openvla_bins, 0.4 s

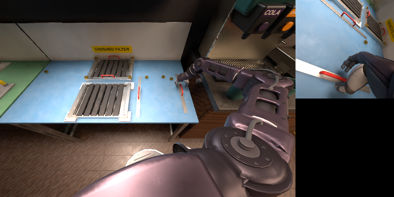R 237 -86 684, 25 54 80, -92 -11 37, 35, tips 13 15 104, 20 63 105, 5 63 105, -8 34 55, -18 33 50. Base. Head -20 56. Camera 574, 0 -56 -83

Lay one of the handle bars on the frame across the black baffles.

130 130 133 129 131 129 93 128 131 128 128 124 128 128 124 128 128 128 128 128 128 128 128 128 128 128 128
